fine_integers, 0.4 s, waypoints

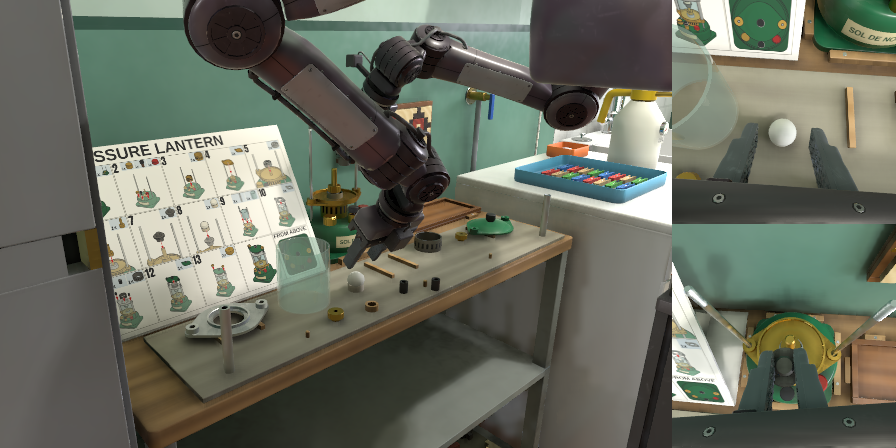R 552 34 220, 58 9 -81, 15 -99 0, 17. L 372 153 76, 59 -2 -81, -3 -100 0, 45. Base. Camera -243 740 433, 72 -61 -33, -65 -76 0
55233,3440,21997,-29370,-2147,-9557,1656,37240,15282,7579,29801,-469,9698,4462,0,0,0

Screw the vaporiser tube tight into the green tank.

56510,3298,21763,-29381,-2145,-9550,1352,38456,15241,6295,29809,-483,9695,4462,-2,6,-3
